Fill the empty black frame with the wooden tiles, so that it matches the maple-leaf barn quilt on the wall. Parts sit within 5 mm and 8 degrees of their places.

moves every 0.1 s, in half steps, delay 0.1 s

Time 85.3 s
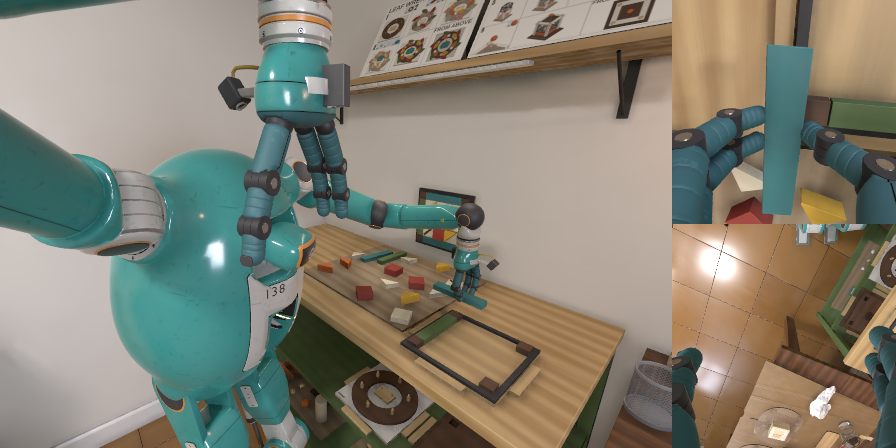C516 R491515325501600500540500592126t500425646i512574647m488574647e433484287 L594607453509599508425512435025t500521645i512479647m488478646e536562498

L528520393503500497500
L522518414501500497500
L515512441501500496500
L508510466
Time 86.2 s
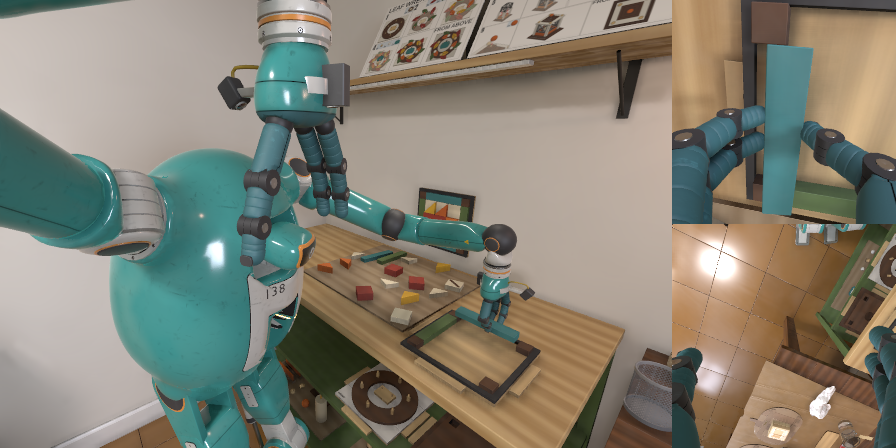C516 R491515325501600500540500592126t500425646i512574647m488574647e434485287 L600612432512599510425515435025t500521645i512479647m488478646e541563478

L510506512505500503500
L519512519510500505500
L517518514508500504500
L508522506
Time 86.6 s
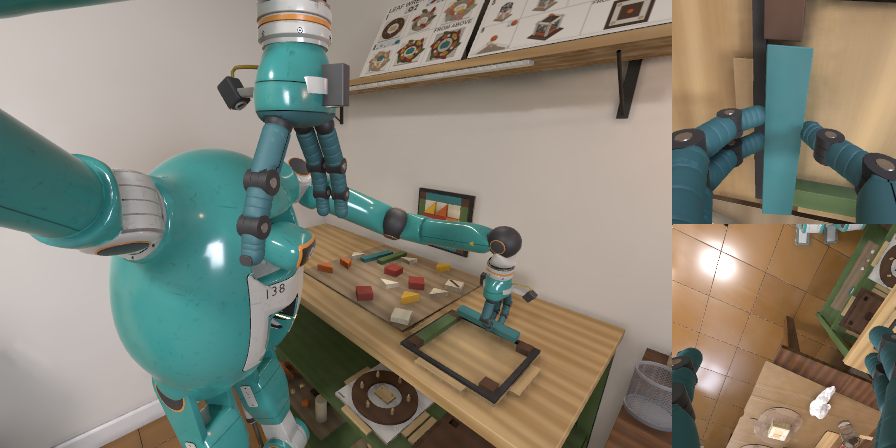C516 R491515325501600500540500592126t500425646i512574647m488574647e433485287 L602614434509599514425516436025t500521645i512479647m488478646e542561476

L504516499
L505506494
L503504495497500497500
L500508500494500495500
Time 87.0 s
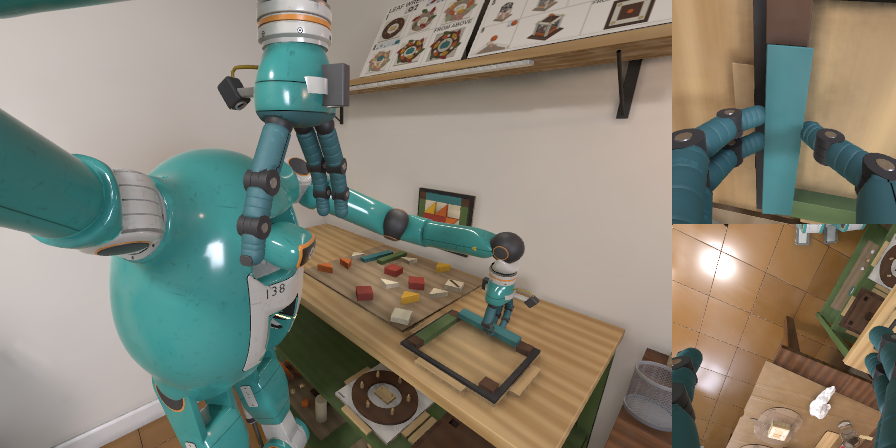C516 R491515325501600500540500592126t500425646i512574647m488574647e434485287 L603617434509599514425516436025t500521645i512479647m488478646e542561474

L500512506494500495500
L500512506494500495500
L501510504
L501506502t500494499i500507498m500506499
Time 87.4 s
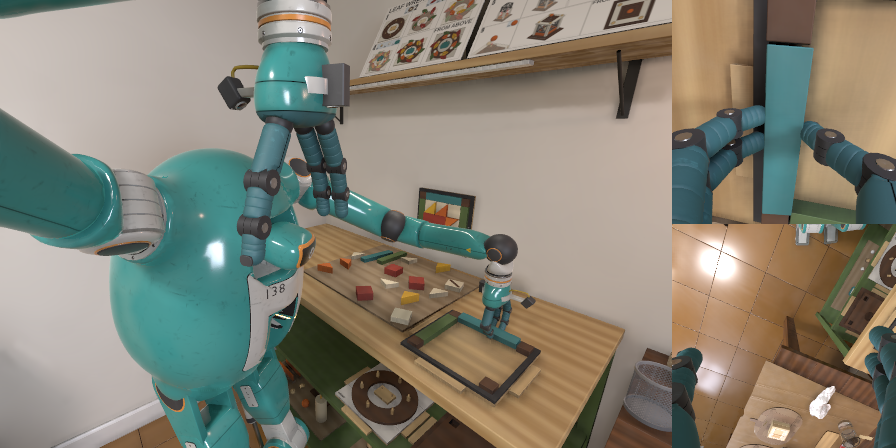C516 R491515325501600500540500592126t500425646i512574647m488574647e434485287 L603619435513599510426516435025t500521645i512479647m488478646e541564478

L500504500t500498499i500502499m500502499
Lt500501500i500499500m500499500
L500500500t500502500i500497500m500497500
hold
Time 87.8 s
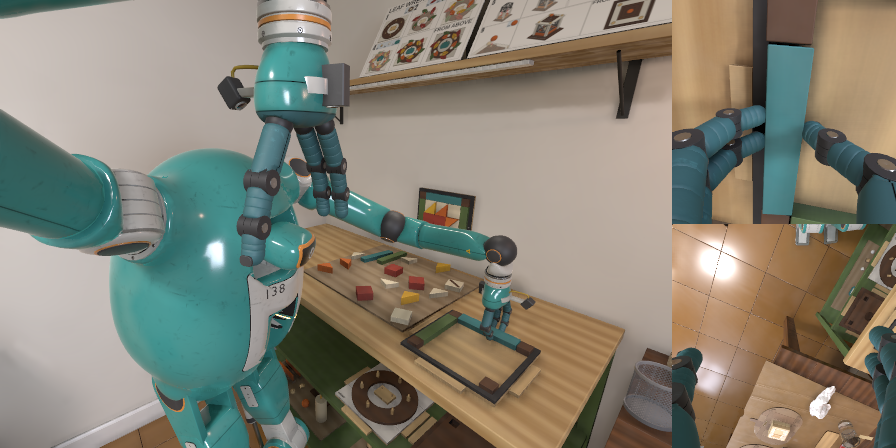C516 R491515325501600500540500592126t500425646i512574647m488574647e433485287 L604620435513599510426516435027t500523645i512478647m488478646e541564478

hold
Lt500501500i500498500
L503500501i500499500
L503500503t500502500
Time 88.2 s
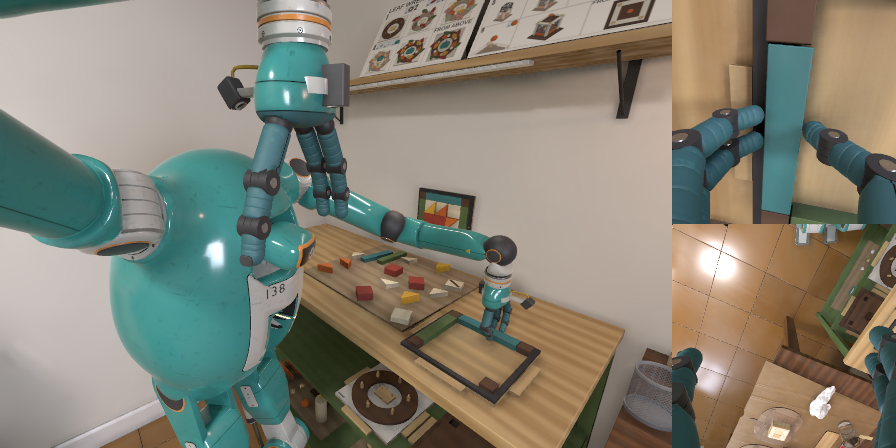C516 R491515325501600500540500592126t500425646i512574647m488574647e434485287 L604620435513599510426516435030t500524645i512476647m488476646e541564478

L503498503
hold
L500500500
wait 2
L497494499
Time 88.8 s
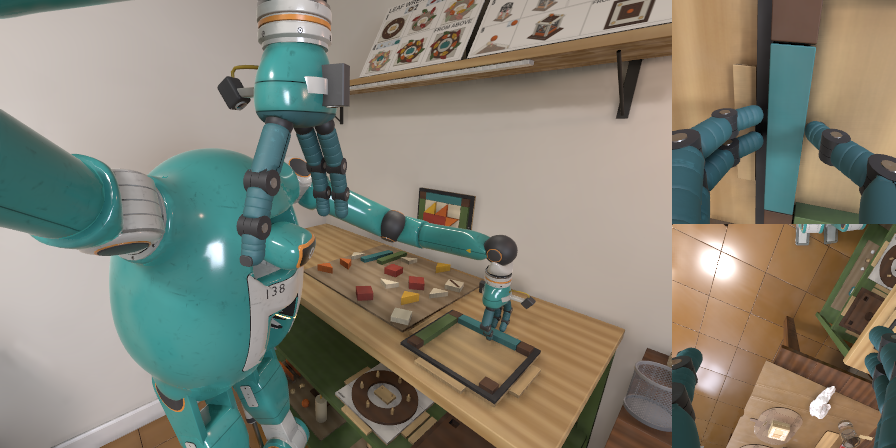C516 R491515325501600500540500592126t500425646i512574647m488574647e434485287 L604620435513599510426516435032t500525645i512476647m488476646e541564478

L497482497
L497458497e504492501
L497442503t500502500i500498500m500498500
L489456520498494501500
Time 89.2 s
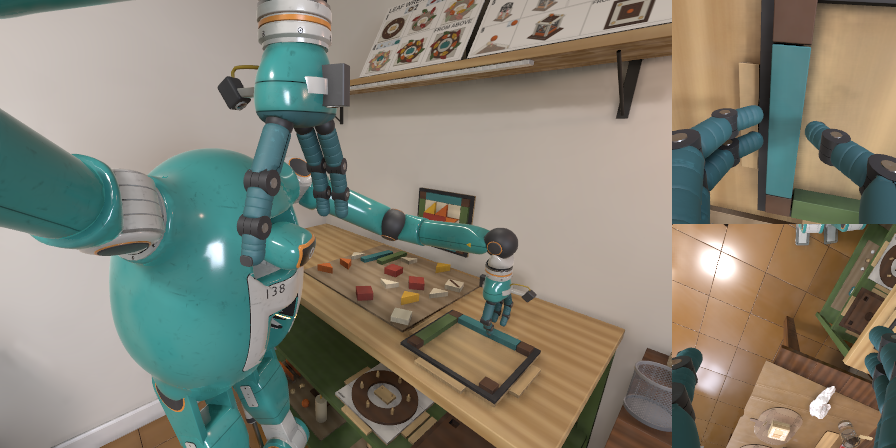C516 R491515325501600500540500592126t500425646i512574647m488574647e434485287 L603613435513599510426516435032t500525645i512476647m488476646e541563479

L477480541497488503500
L460490569495480504500
L449486591491474505500
L440488604492470507500e455494612
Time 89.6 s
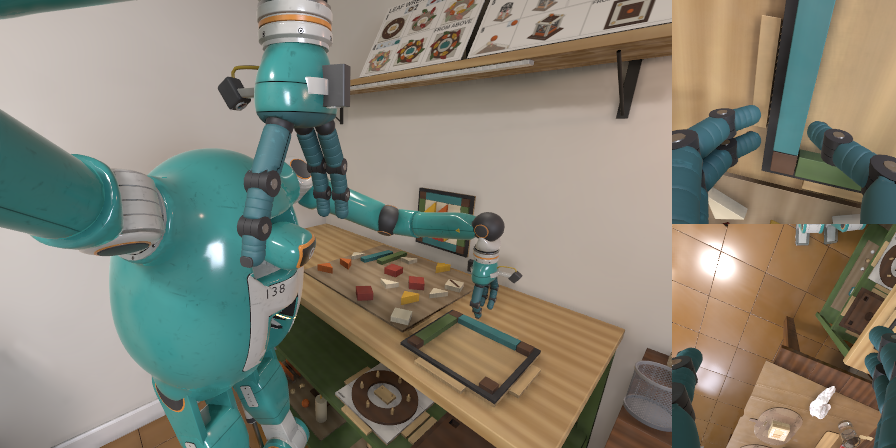C516 R492515325501600500540500592126t500425646i512574647m488574647e434485287 L597608446511599508434513426036t500527645i512474647m488474646e539562489

L436490610492468507500e445484613
L436492610492468507500e434486606
L436494612492468509500e428484600
L434500612495468510500e424480593
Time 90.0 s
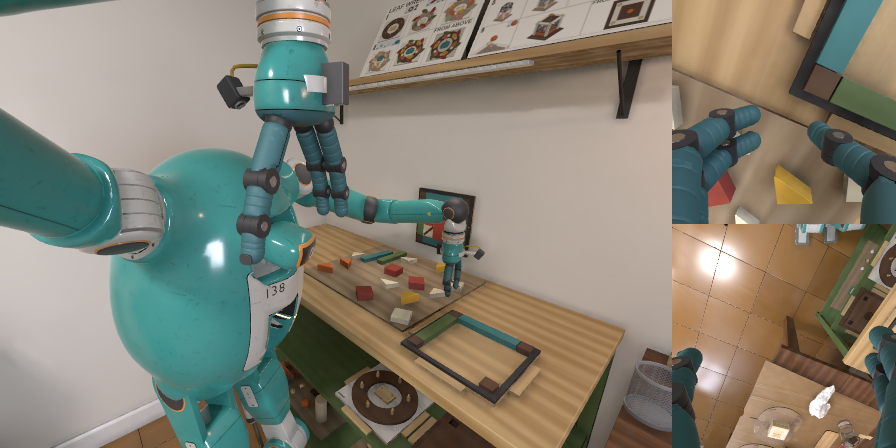C516 R491515325501600500540500592126t500425646i512574647m488574647e433484287 L583605470505600503452505412036t500527645i512474647m488474646e527560514

L435496614494466508500e416474587
L435496614495466506500e410468580
L432500613499468503500e405468571
L432502611501468502500e401474560
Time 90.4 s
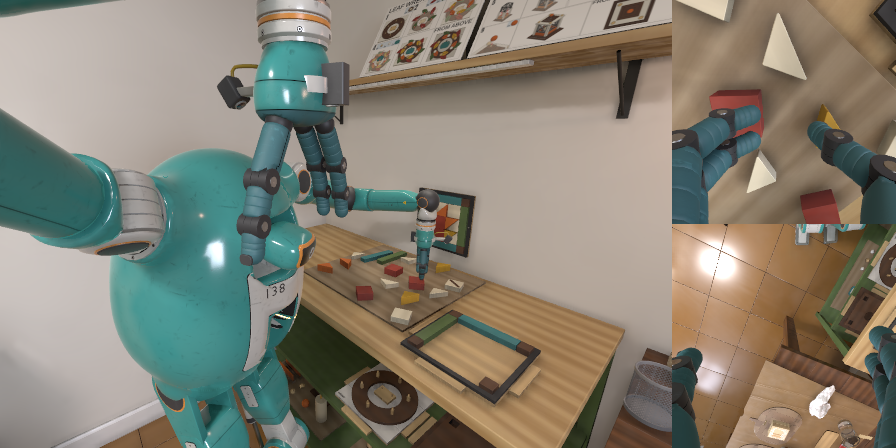C516 R491515325501600500540500592126t500425646i512574647m488574647e433485287 L568605495501600500475500403036t500527645i512474647m488474646e508555534

L434500610501468502500e400484548
L432500613501468502500e400490537
L431502615501466502500e400496529
L432500613503466501500e403502517
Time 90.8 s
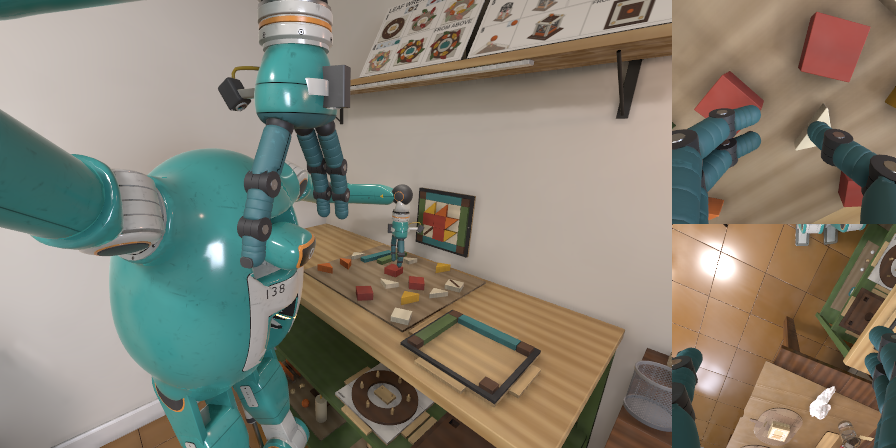C516 R491515325501600500540500592126t500425646i512574647m488574647e433485287 L551604522500600499502499400036t500527645i512474647m488474646e480550547

L432504611503468501500
L434504610502470499500
L433508609503470501500
L432510611501468502500
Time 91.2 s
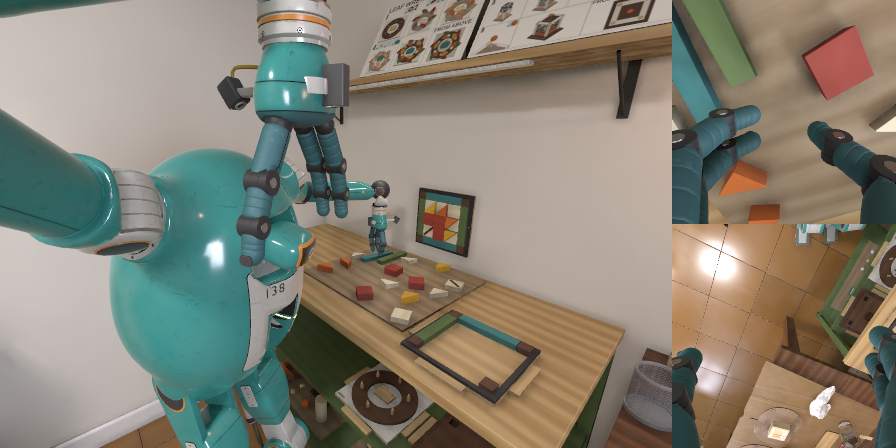C516 R491515325501600500540500592126t500425646i512574647m488574647e433485287 L537605546500600500526500403036t500527645i512474647m488474646e461551548

L434512606501468502500e444504494
L444512590503472501500
L454510575502478499500
L470508551502486499500
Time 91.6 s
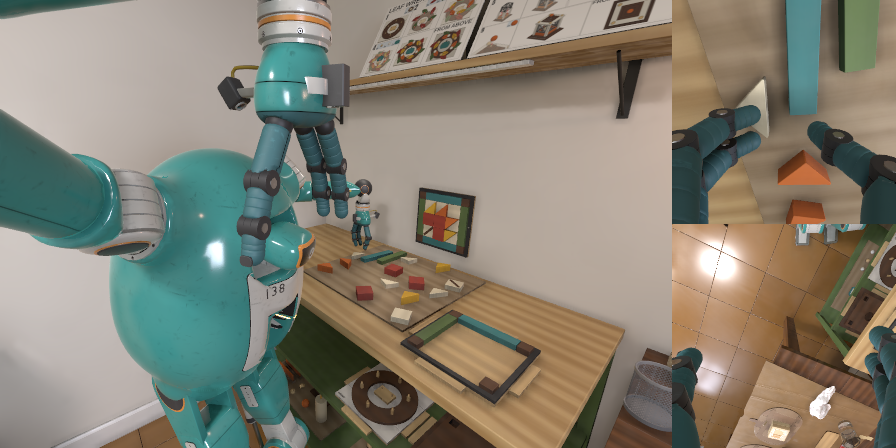C516 R491515325501600500540500592126t500425646i512574647m488574647e434485287 L525607565500600500544500410036t500527645i512474647m488474646e453551547

L480506531501492502500
L492502515501496502500
hold
hold
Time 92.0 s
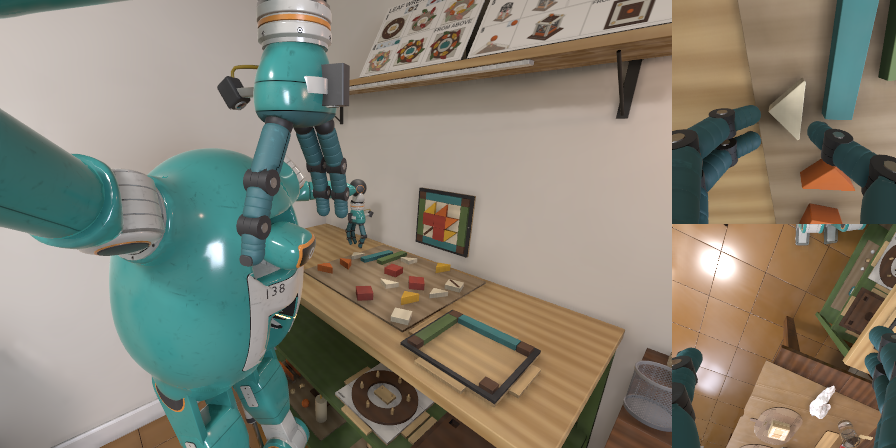C516 R491515325501600500540500592126t500425646i512574647m488574647e433485287 L522608572500600500550500413036t500527645i512474647m488474646e450550547

L499500498
L499502498
L500510492502500499500
L502516485504502499500
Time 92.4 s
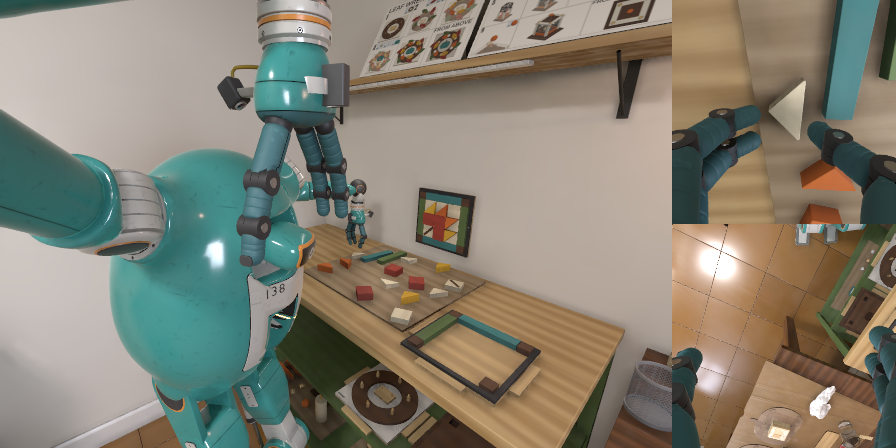C516 R491515325501600500540500592126t500425646i512574647m488574647e433485287 L522609571500600501549501413036t500527645i512474647m488474646e450551547

L501524489
L499530496
L500534500
L501534502i500501500
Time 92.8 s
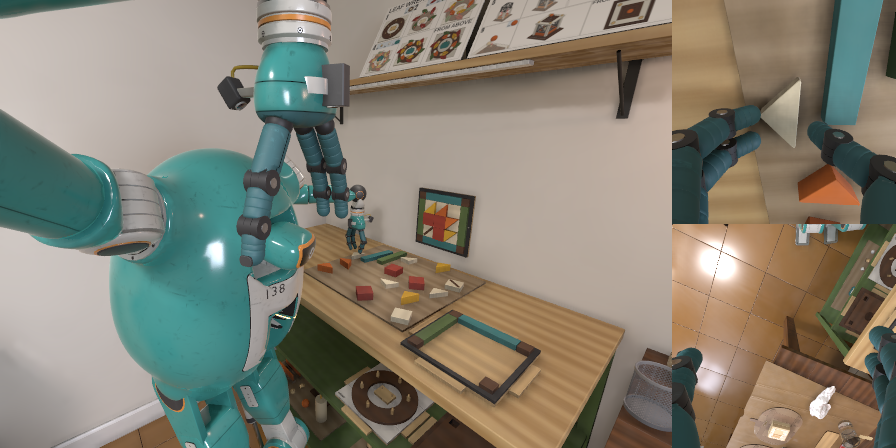C516 R491515325501600500540500592126t500425646i512574647m488574647e434485287 L522614569500600502549502413036t500527645i512474647m488474646e449553546

L500526500t500496499i500503499m500502500
L500516500t500498500i500502500
L500508500t500497499i500503499
Lt500501500i500499500m500499500
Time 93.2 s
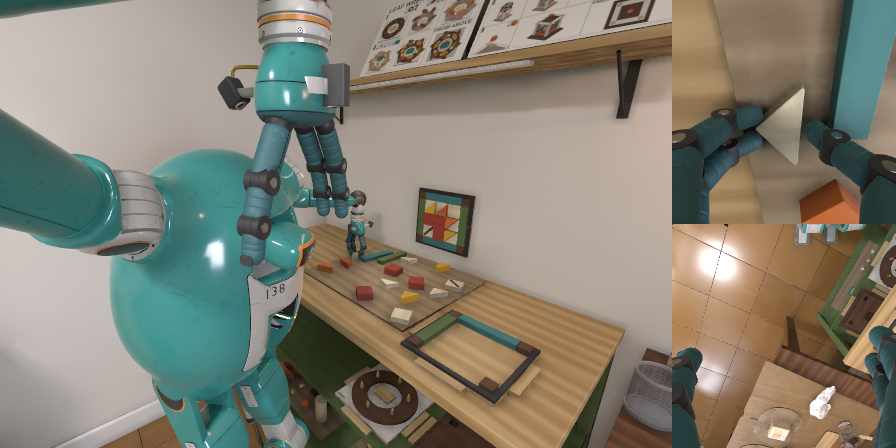C516 R491515325501600500540500592126t500425646i512574647m488574647e434485287 L522620570500600502549501413032t500525645i512476646m488476646e450555546

Lt500500501i500500501m500501500
Lt500497500i500503500m500504500
Lt500496500i500505500
Lt500495500i500506500m500504500
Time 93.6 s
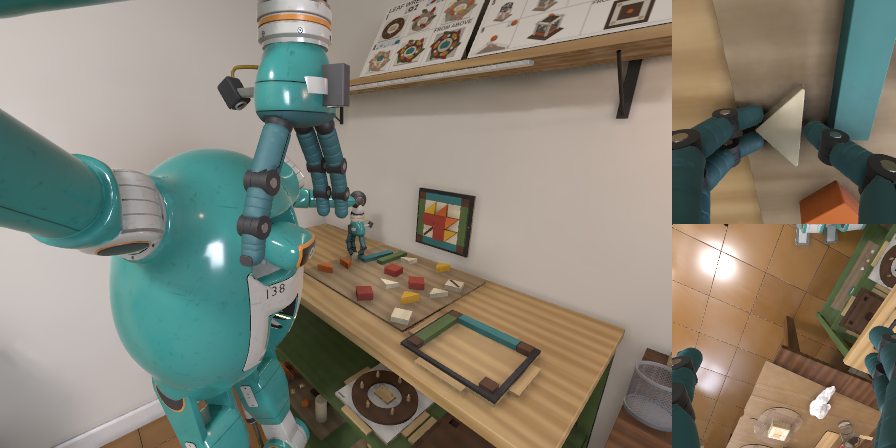C516 R491515325501600500540500592126t500425646i512574647m488574647e434485287 L522620570500600502549501413028t500523645i512478647m488478646e450555546

Lt500496500i500505500m500504500
Lt500501500i500500499m500504500
Lt500498499i500502499m500501500
Lt500494498i500505498m500503499
Lt500492498i500506499
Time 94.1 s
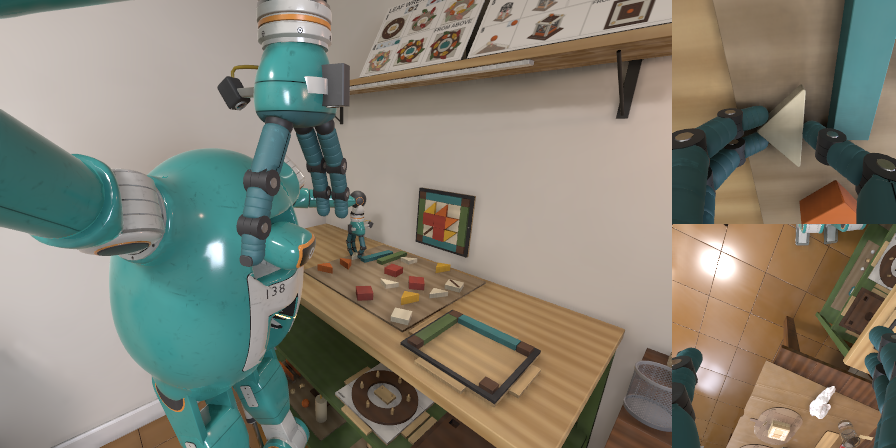C516 R491515325501600500540500592126t500425646i512574647m488574647e434485287 L522620570500600502549501413025t500523645i512480646m488480647e450555546

L500498500m500504499
L500488500e497502499
L500476500
L500464500
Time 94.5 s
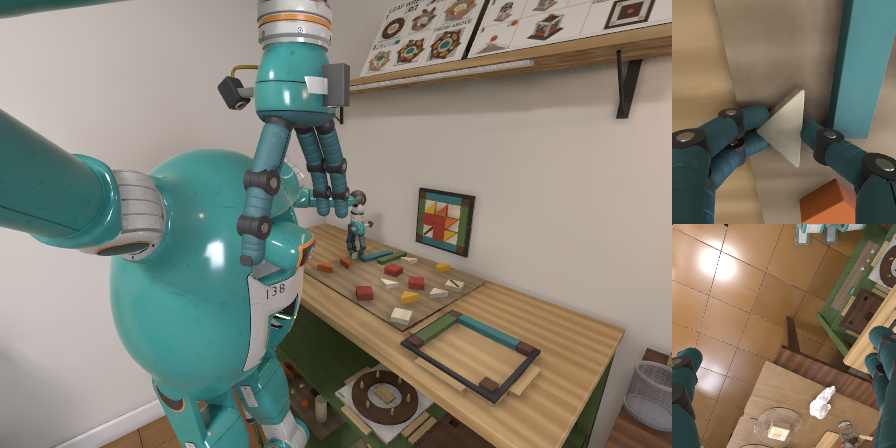C516 R491515325501600500540500592126t500425646i512574647m488574647e433485287 L522618570500600502549501413023t500521645i512480647m488480647e450555546

L500458500m500504498
L500460500
L500468500
L500484500
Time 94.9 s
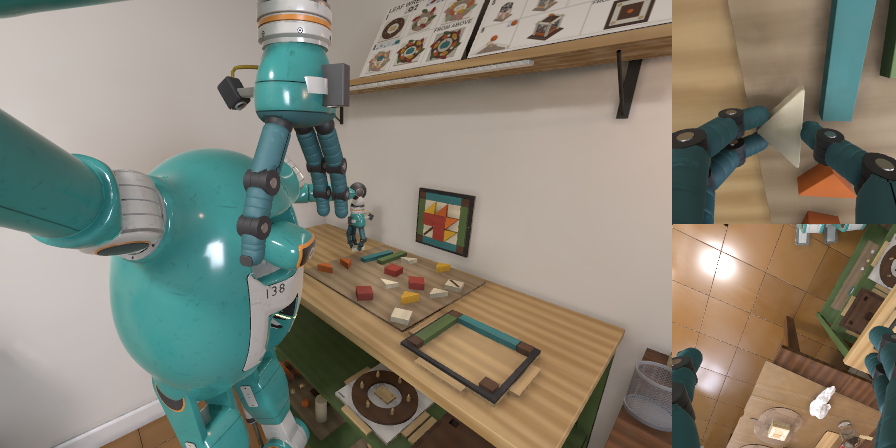C516 R491515325501600500540500592126t500425646i512574647m488574647e433485287 L522610569500600502549502413023t500521645i512480647m488480646e449551547

hold
hold
L511496480500502500500
L522492457502506499500
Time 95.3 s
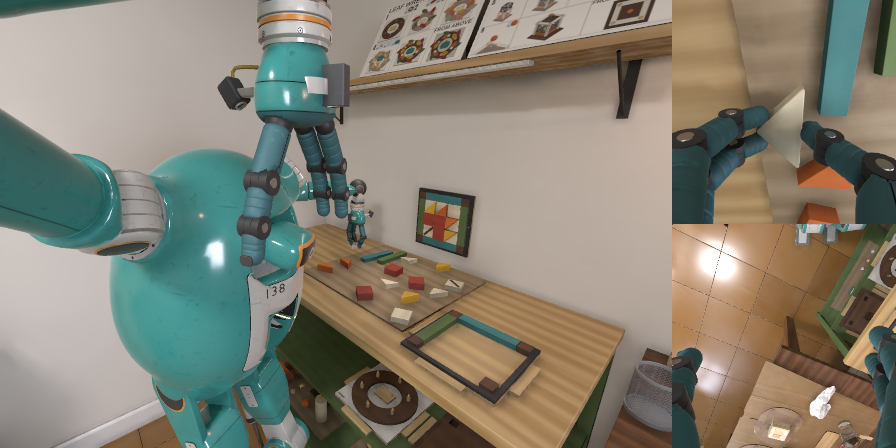C516 R491515325501600500540500592126t500425646i512574647m488574647e433485287 L522608569500600502549501413023t500521645i512480647m488480646e449550547

L537490430506510498500
L547488408508514500500e530510501
L554490396506514500500e545508503
L558492390506516500500e560502505
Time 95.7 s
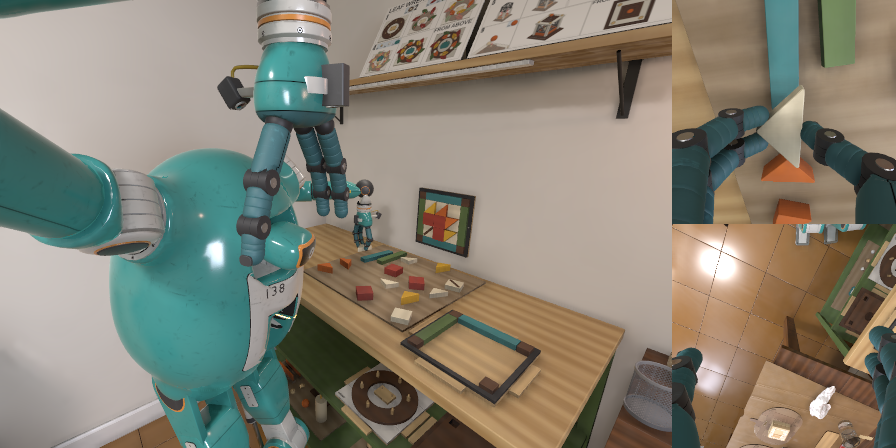C516 R491515325501600500540500592126t500425646i512574647m488574647e434485287 L529606555501600506542505409023t500521645i512480647m488480646e453551547

L558494388506516500500
L559496386508516500500t500493498i500507498m500505499
L557500386508516500500t500492498
L557500386506516500500t500492497
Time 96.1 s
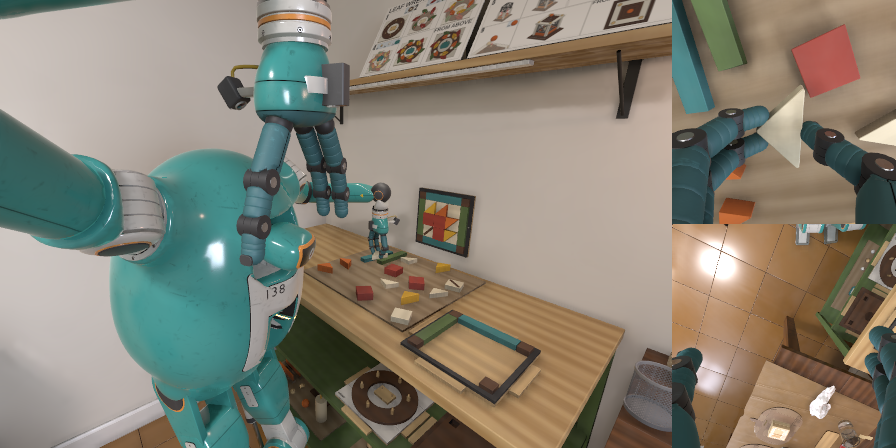C516 R491515325501600500540500592126t500425646i512574647m488574647e434485287 L543605527502599513530512405023t500521645i512480647m488480646e475550547

L557502386507516502500t500491497i500508498m500506499e614498475
L557502386507518502500m500506498e618506462
L554502391506516500500e609518452
L555504393506516500500i500508497e606532438
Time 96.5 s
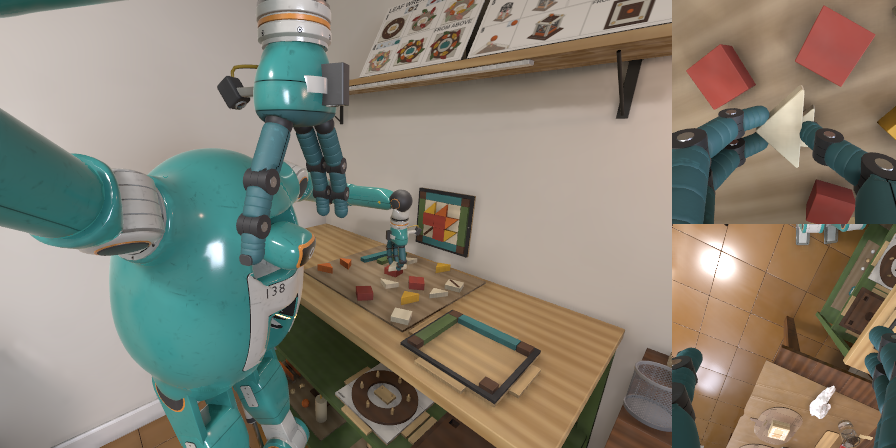C516 R491515325501600500540500592126t500425646i512574647m488574647e433484287 L554605506503598519519518403022t500520645i512480647m488480646e494550542

L554504389507516502500e604536424
L556502384507518502500e606514417
L556504384509518501500e607488413
L554510385509516501500e601478406
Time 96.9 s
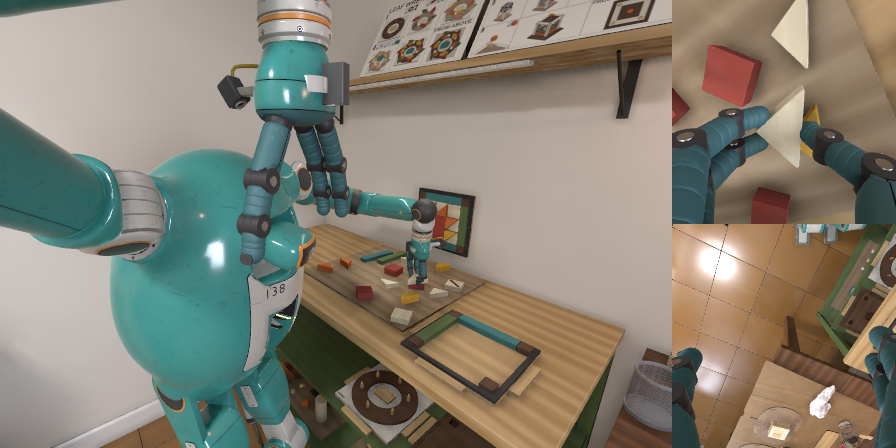C516 R491514325501600500540500592126t500425646i512574647m488574647e433484287 L566606482504597524508524403022t500520645i512481646m488481646e518556526

L556510384509518501500e592472398
L557512386509518501500e579476390
L549514401507514502500e561482398
L540512419506512500500e542488412
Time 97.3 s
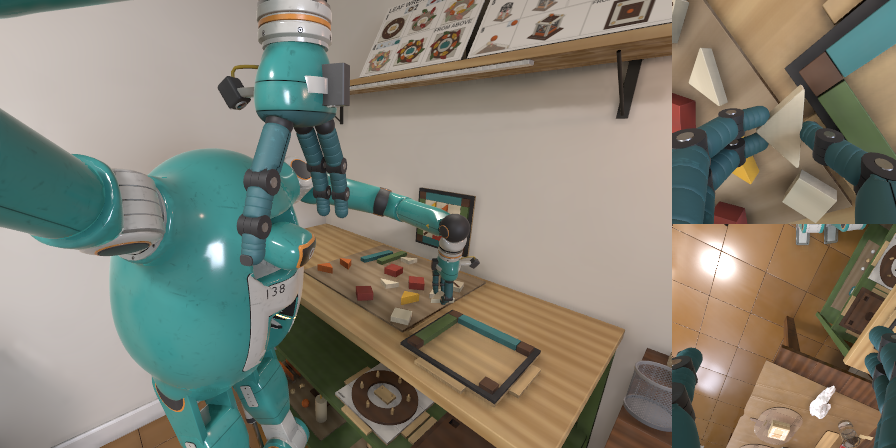C516 R491515325501600500540500592126t500425646i512574647m488574647e434485287 L580609454506595531495532405022t500520645i512481646m488481646e541550498

L528510441504508501500e526498434
L518508463502506499500
L509506482
L503500495
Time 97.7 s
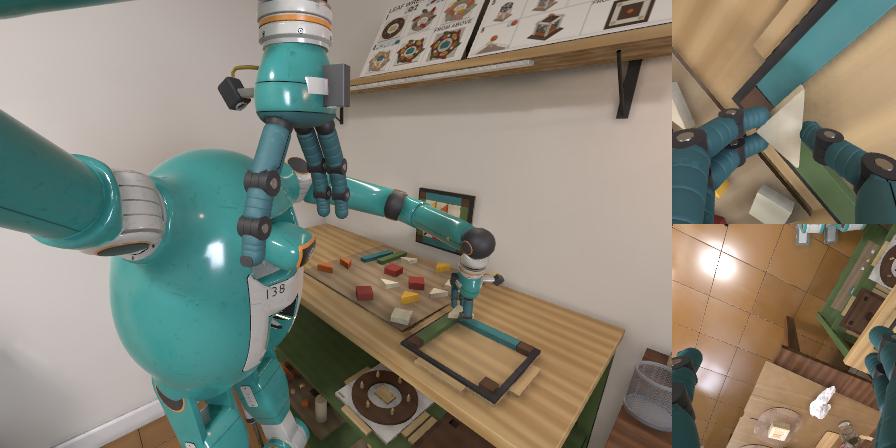C516 R492515325501600500540500592126t500425646i512574647m488574647e434485287 L585611443507594534489535407022t500520645i512481646m488481646e545550487

hold
hold
L499512498
L499522496502498499500
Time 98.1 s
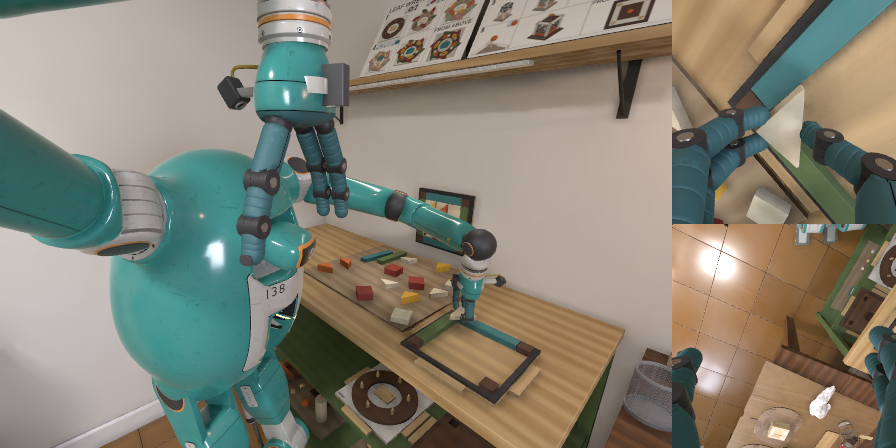C516 R491515325501600500540500592126t500425646i512574647m488574647e434485287 L585611443507594534489534407022t500520645i512481646m488481646e545550487

L499526496
L499522498
L500516500
L500510500
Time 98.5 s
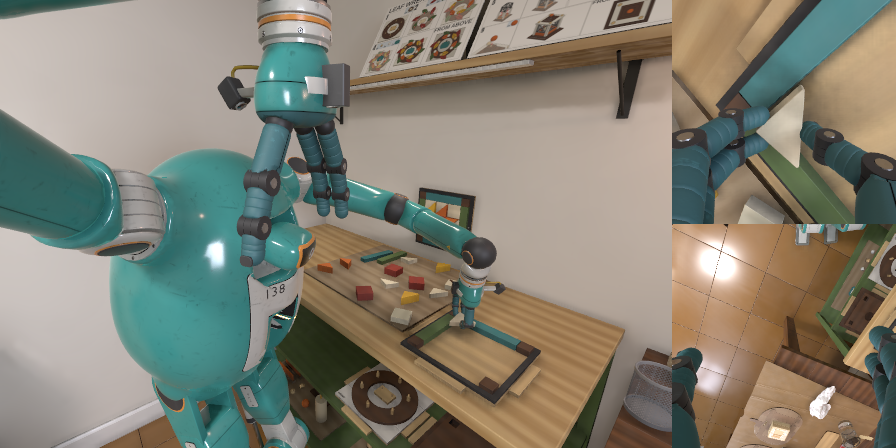C516 R491515325501600500540500592126t500425646i512574647m488574647e434485287 L585616442507594535490535407022t500520645i512481646m488481646e544552485

L501506502
L500504506
L502504506
L501506502t500493498i500506499m500504499
